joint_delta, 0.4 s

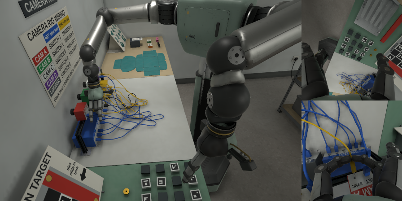R joints 88 63 -109 96 -54 0 80, 554 -353 150, 20 20 -96, 71 64 28, 0, tips 0 -11 129, 23 88 140, 0 7 131, -23 88 140. L joints 120 30 -131 80 -70 29 -69, 623 278 337, 1 0 -100, 90 -43 1, 126, tips 0 76 145, 23 -101 131, 0 -74 146, -23 -103 129. Torso joints 811. Base. Camera 923 345 791, -59 -52 -62, -63 78 -5

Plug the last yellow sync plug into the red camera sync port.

R491495498484509508486499t500503498i500499500m500496498r500499500 L500500500500500500500499t500500500i500498499m500500500r500500500 B500500500
